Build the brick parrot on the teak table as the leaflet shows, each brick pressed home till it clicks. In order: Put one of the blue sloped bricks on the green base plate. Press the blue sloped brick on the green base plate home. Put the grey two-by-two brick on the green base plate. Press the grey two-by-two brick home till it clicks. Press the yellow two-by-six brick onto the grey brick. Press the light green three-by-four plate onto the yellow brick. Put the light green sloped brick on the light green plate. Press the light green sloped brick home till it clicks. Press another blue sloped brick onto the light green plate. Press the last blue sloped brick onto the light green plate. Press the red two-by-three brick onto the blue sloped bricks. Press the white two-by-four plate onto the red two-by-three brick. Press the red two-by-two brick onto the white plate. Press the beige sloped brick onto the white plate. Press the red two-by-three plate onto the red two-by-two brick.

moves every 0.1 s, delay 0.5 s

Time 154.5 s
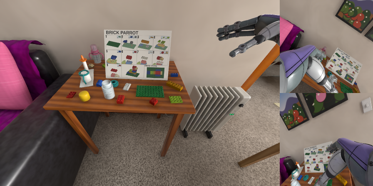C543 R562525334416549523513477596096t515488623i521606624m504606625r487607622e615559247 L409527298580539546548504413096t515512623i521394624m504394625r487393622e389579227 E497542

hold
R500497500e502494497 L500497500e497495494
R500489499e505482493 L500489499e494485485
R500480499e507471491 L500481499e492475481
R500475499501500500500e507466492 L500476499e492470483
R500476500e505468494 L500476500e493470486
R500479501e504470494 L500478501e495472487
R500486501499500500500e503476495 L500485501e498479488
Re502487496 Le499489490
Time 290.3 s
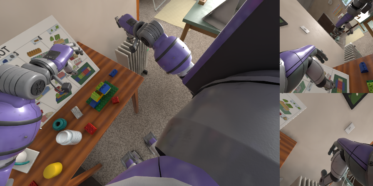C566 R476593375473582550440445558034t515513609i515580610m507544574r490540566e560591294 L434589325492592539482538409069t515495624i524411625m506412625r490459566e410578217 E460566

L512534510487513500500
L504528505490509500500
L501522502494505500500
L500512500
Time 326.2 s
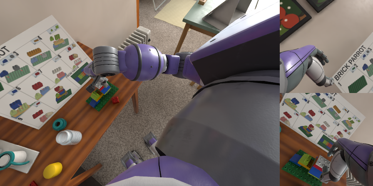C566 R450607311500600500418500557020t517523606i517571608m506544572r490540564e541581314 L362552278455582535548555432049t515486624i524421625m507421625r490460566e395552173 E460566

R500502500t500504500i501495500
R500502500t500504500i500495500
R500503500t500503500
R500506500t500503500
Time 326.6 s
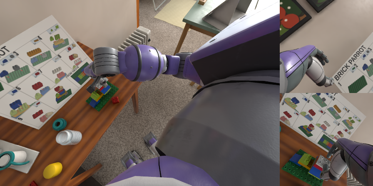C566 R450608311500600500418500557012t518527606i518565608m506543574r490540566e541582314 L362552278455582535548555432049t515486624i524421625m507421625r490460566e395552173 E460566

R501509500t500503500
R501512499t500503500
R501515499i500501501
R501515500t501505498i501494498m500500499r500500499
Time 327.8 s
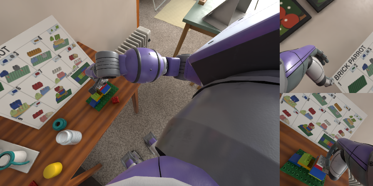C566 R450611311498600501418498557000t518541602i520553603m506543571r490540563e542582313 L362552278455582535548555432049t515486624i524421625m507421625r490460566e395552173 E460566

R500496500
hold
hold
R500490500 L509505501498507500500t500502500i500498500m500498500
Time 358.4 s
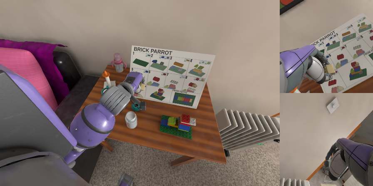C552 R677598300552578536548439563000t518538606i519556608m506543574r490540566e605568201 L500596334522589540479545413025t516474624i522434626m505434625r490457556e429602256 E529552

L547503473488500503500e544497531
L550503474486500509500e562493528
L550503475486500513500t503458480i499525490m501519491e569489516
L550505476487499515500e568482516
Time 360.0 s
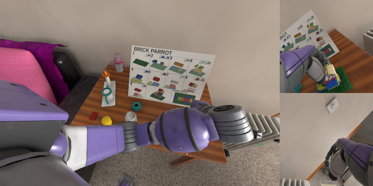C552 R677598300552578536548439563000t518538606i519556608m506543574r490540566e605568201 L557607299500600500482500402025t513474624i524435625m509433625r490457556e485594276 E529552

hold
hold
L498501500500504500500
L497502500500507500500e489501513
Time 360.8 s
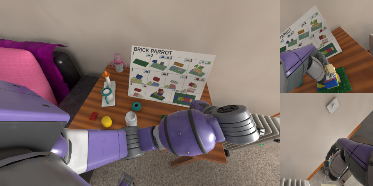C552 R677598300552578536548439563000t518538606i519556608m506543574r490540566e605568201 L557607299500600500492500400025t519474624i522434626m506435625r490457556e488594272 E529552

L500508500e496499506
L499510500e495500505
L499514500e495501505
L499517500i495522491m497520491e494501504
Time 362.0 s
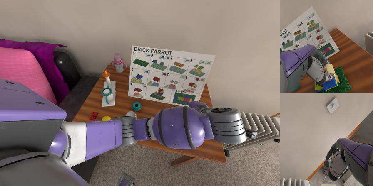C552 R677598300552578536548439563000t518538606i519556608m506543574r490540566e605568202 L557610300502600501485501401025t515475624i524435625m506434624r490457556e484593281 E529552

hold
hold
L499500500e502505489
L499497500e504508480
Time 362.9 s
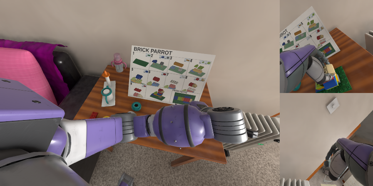C552 R677598300552578536548439563000t518538606i519556608m506543574r490540566e605568201 L556609299500600500485500401025t515474624i524435625m506434624r490457556e484592283 E529552

L500500500
Lt504457480
L498500501500504500500e495499509
L497500501500508500500e490497516
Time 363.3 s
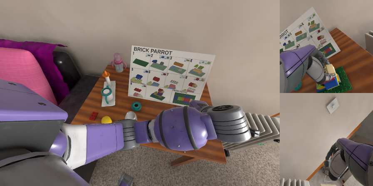C552 R677598300552578536548439563000t518538606i519556608m506543574r490540566e605568201 L556608299500600500485500401025t515474624i524435625m506434624r490457556e485593278 E529552

L498500501500507500500
hold
hold
hold
L498502501500498500500e499499503
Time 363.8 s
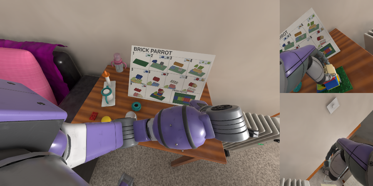C552 R676598300552578536548439563000t518538606i519556608m506543574r490540566e605568201 L555608300500600500481500402025t515474624i524435625m506434625r490457556e484593280 E529552

L497504501e497499506
L498505500500498500500e497498506
L500505499e499498505
L501503501e499498504
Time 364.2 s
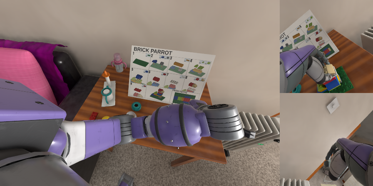C552 R677598300552578536548439563000t518538606i519556608m506543574r490540566e605568201 L555608300500600500477500403025t514474624i524435625m506434625r490457556e482593283 E529552

L500502502
L499502501
L498502500
hold
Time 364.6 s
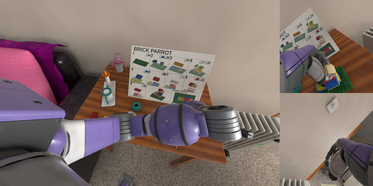C552 R677598300552578536548439563000t518538606i519556608m506543574r490540566e605568201 L554609300500600500480500402025t514474624i524435625m506434625r490457556e481592284 E529552

L498502499
L499502499
L500503498
L501503499
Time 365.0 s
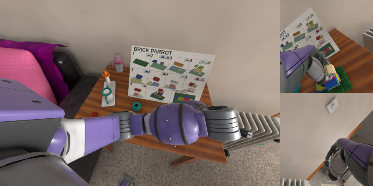C552 R677598300552578536548439563000t518538606i519556608m506543574r490540566e605568201 L554609300500600500480500402025t514474624i524435625m506434625r490457556e481592285 E529552

L501503500
L501506500t507457480m500521490
L500509500
L500513500
L500515500
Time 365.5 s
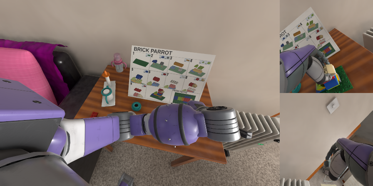C552 R677598300552578536548439563000t518538606i519556608m506543574r490540566e605568201 L554609300500600500480501402025t514474624i523435625m506434625r490457556e480592285 E529552

L500515499499501501500t506457480m497519492
hold
hold
L500513500
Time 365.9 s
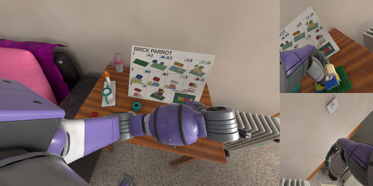C552 R677598300552578536548439563000t518538606i519556608m506543574r490540566e605568201 L554610300501600501480501402025t515475624i524435625m508434624r490457556e480592285 E529552

L499507500
L499502500
L500501500
hold
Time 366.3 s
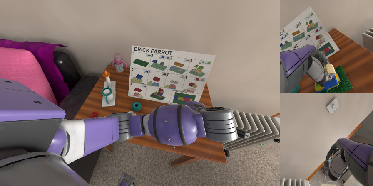C552 R677598300552578536548439563000t518538606i519556608m506543574r490540566e605568201 L555611300501600500479501402025t514475624i523435625m506434624r490457556e480592285 E529552

hold
hold
L500501500t504467488i498517495m499515494
L500500500t501488497i499506498m500505498
Lt500501500i500499500m500499500
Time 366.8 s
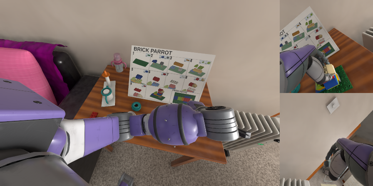C552 R676598300552578536548439563000t518538606i519556608m506543574r490540566e605568201 L554610300500600500479500402025t515475624i524435625m506434624r490457556e480592285 E529552

Lt500501500
L500499499t500501500i500498500m500498500
L500498499t500501500i500498500m500498500
L500493500t500505499i500494500m500494500r500501502
L500488500t500507500i500492500m500492500r500501505e507503490
L500485500t501504500i500494500m500495500r500503507e510508474
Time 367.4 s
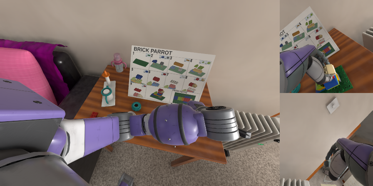C552 R677598300552578536548439563000t518538606i519556608m506543574r490540566e605568201 L554610300500600500479500402028t515477624i524434625m507433625r490457556e480592285 E529552

L500486500r500502507e512509469
L500492500t500499500e508505480
Lt500499500r500500503
hold
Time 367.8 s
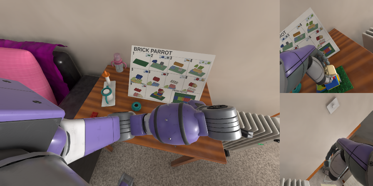C552 R677598300552578536548439563000t518538606i519556608m506543574r490540566e605568201 L554608300500600500479500402036t514480624i524429625m507428625r490457557e481592285 E529552

L500500500
Lm500500501
Lt500503501i499495501m499504499
Lt500512502i497485502m498519487
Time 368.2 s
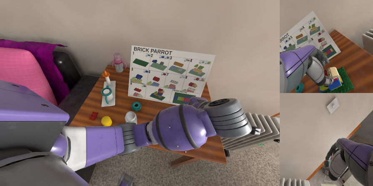C552 R676598300552578536548439563000t518538606i519556608m506543574r490540566e605568201 L554603300500600499479499402043t515483624i524425625m507425625r490460564e485595275 E529552

Lt500522500i495476500m499527471
Lt500525498i493477498m501526456
Lt500519497i494484496m502514467
hold
Lm500501494
Lm500499495
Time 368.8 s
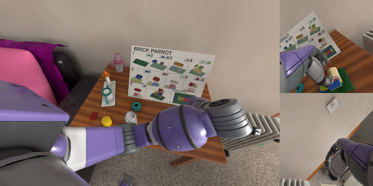C552 R676597300552578536548439563000t518538606i519556608m506543574r490540566e605567201 L554603300500600500479500402046t515486625i523419627m505431622r490460566e485595275 E529552

Li500496499
hold
hold
L501489500t500489501i500508501e510501482
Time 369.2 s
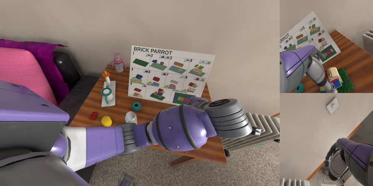C552 R676597300552578536548439563000t518538606i519556608m506543574r490540566e605567201 L554603300500600500479500402069t515511623i515397625m506457579r490460566e485595275 E529552

L498479501501498499500t500484501i500511501e517501468
L485479507502492497500t500485498i500513501e508504471
L470487515503487495500t500488492i500512493e493508482
L458496520504483493500t501487484i500514486e477513491
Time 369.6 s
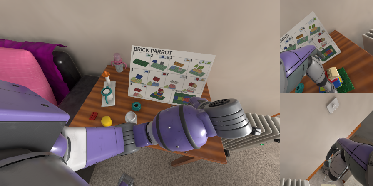C552 R676597300552578536548439563000t518538606i519556608m506543574r490540566e605567201 L554603300500600500479500402071t515512623i515395624m506456574r490460566e485595275 E529552

L451503520504482492500t501490485i501512483e466515499
L449506518504483493500t500495491i501508489e459515503
L449507517504483494500t500496496i500503495e458512502
L449508516501483499500t500498500i500501499e473509490
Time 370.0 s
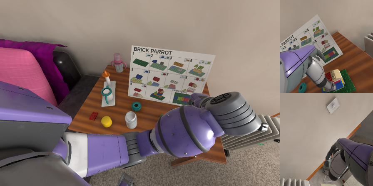C552 R676598300552578536548439563000t518538606i519556608m506543574r490540566e605568201 L552597301502600501484501401051t515498624i515406625m506456574r490460566e488596266 E529552

L450509515497483504500t501491498i501507498m500500497r500500498e492506478
L449510513494483506500t500498500i500502500m500501500r500500501e502504474
L450509512493483506500t500500499i500500501m500500501r500500501e506501478
L449509511493483506500t500503500e507499482
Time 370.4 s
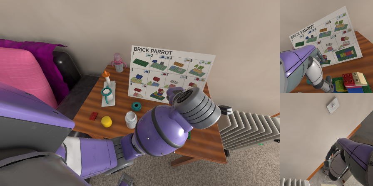C552 R676598300552578536548439563000t518538606i519556608m506543574r490540566e605568201 L533597309513599508509507401030t516485608i516423608m506456574r490460566e476601264 E529552

L449509509494483506500i500498500e505499487
L449510506496483505500
L447511505498482503500
L448511504499483501500
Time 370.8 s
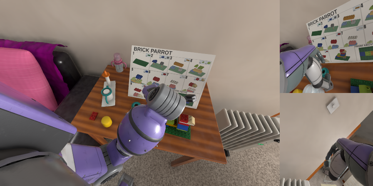C552 R676598300552578536548439563000t518538606i519556608m506543574r490540566e605568201 L511600316509599508533505406021t516479606i517428607m506456573r490460565e469604257 E529552

L446511502500483501500e477504496
L448510500500483501500e474503496
L447511499500483501500e474502495
L449512497500483500500e474501494
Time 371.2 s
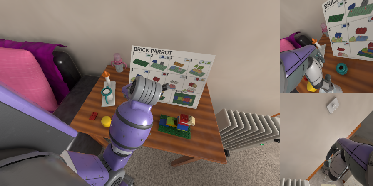C552 R676598300552578536548439563000t518538606i519556608m506543574r490540566e605568201 L488604319501600500556500417026t516481606i516425608m506456575r490460566e470605251 E529552

L449513496500483500500e475501492
L451515494500483501500e482500489
L456518493500483501500e487499487
L465522492500483501500e489499488
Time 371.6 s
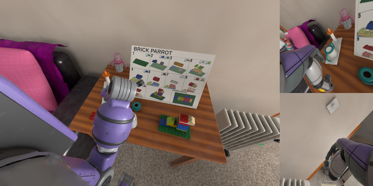C552 R676598300552578536548439563000t518538606i519556608m506543574r490540566e605568201 L465609320500600500575500434026t516481606i516425607m506456575r490460566e460606249 E529552

L477523494500484501500e490499491
L488523496500488501500e495499493
L497519499500493500500
L500512500
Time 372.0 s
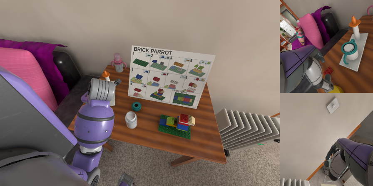C552 R677598300552578536548439563000t518538606i519556608m506543574r490540566e605568201 L443615319501600500589499455026t516481606i516425607m506456575r490460566e451606245 E529552

hold
hold
hold
L500510501e492499496
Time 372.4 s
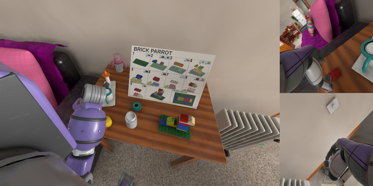C552 R677597300552578536548439563000t518538606i519556608m506543574r490540566e605568201 L432624316500600500597500476026t516481606i516425607m506456575r490460566e447606241 E529552

L500520501501501500500e485498494
L500522501e489498493
L500520501e497499495
L500516501500500500500
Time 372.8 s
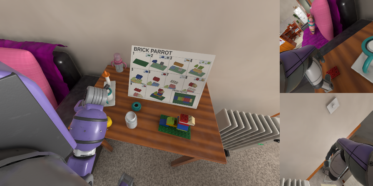C552 R677598300552578536548439563000t518538606i519556608m506543574r490540566e605568201 L432627316500600500598500479026t516481606i516425607m506456575r490460566e448606241 E529552

L500513499
L500508499
hold
hold
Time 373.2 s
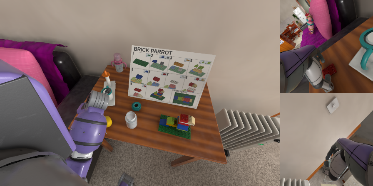C552 R677598300552578536548439563000t518538606i519556608m506543574r490540566e605568201 L432635317500600500597500478026t516481606i516425607m506456575r490460566e444605239 E529552

hold
Lt500495500i500504501
hold
Li500505501
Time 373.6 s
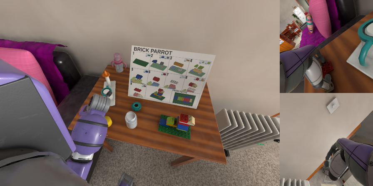C552 R676598300552578536548439563000t518538606i519556608m506543574r490540566e605568201 L432639317500600500598500478026t516481606i516425607m506456575r490460566e444605237 E529552

Li500505500
Li500505500
Lt501499500i501505500
Lt501497500i501505500
Lt500500499i500501500m500500499
Lt500498499i500502499m500500497r500500498
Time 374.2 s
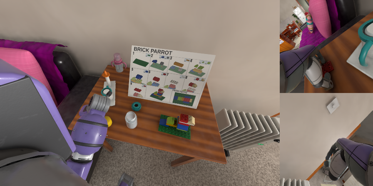C552 R677598300552578536548439563000t518538606i519556608m506543574r490540566e605568201 L432639316500600500597500478020t516477606i517428607m506456575r490460566e444605237 E529552

Lt500497499i500503499r500500497
Lt500495499i500504499m500500497
Li501505499m500500497r500500497
Lm500500497r500500497
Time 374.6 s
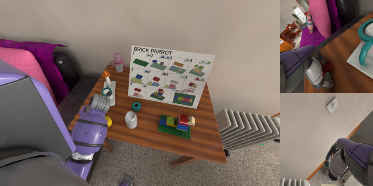C552 R676598300552578536548439563000t518538606i519556608m506543574r490540566e605568201 L432639316500600500597500478016t517476607i518433608m506456574r490460566e444605237 E529552

Lm500500497
Lm500500497r500500497
L500502501
Lm500500497r500499497
hold
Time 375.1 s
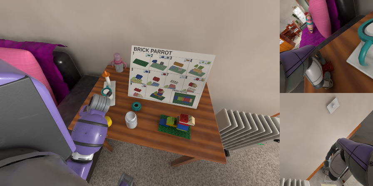C552 R676598300552578536548439563000t518538606i519556608m506543574r490540566e605568201 L432639316500600500597500478016t517475606i517433607m506456571r490460563e444605237 E529552

Lm500500497r500499498
hold
hold
L500491500m500499499r500499499
L500479500500501500500
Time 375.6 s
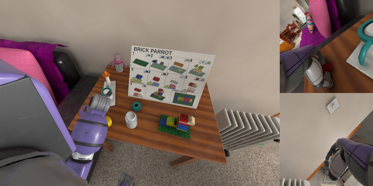C552 R676598300552578536548439563000t518538606i519556608m506543574r490540566e605568201 L432639317500600500597500478015t517475606i518433608m506456566r490459559e444605237 E529552

L502466502504506501500
L505457503506512502500e486498500
L511453507503515502500e486500515
L518455513498515500500e499503533
L527460517495515499500e534506539
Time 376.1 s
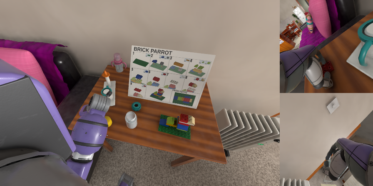C552 R676598300552578536548439563000t518538606i519556608m506543574r490540566e605568201 L432638316500600500597500478015t517475607i518433608m506456563r490458557e444605237 E529552

L533463519496515499500e560503537
L538468518499515500500e554499529
L542471517503516500500e537496523
L544478514506515500500e518497515
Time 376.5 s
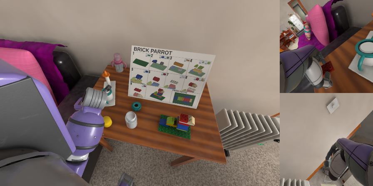C552 R677598300552578536548439563000t518538606i519556608m506543574r490540566e605568201 L435621318498600506593504464016t517475607i518433608m506455563r490457556e440605240 E529552

L547480512508515499500e507498511
L550483509509515498500e499498510
L550487506509515497500e497499508
L550490503509515497500e499500505
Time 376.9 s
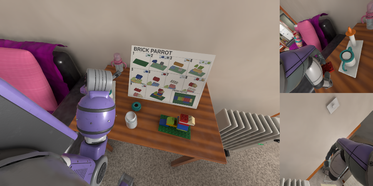C552 R676598300552578536548439563000t518538606i519556608m506543574r490540566e605568201 L448604326500600502583501444016t517475607i518433608m506455563r490457556e458606255 E529552

L552491500508516496500e504499502
L552493496506516497500e505499502
L552495493505515497500e506499502
L552498490504515497500e506499502
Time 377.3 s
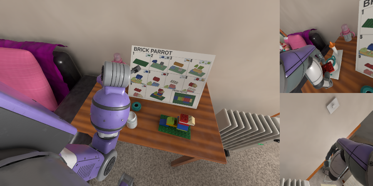C552 R677598300552578536548439563000t518538606i519556608m506543574r490540566e605568201 L468596331502599512568507427016t517475607i518433608m506455563r490457556e463605261 E529552

L550499487504515496500e506499500
L549500484502516494500e501499504
L547501481500516493500e503499502
L548503478497517496500e508497506
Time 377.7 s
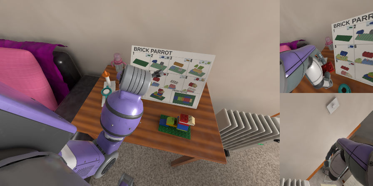C552 R677598300552578536548439563000t518538606i519556608m506543574r490540566e605568201 L490591332509597522550515415016t517475607i518433608m506455563r490457556e464604263 E529552

L547505476494516499500e512495513
L545507473492516502500e513492519
L541509471492516504500e514491519
L537511469492516505500e513492516
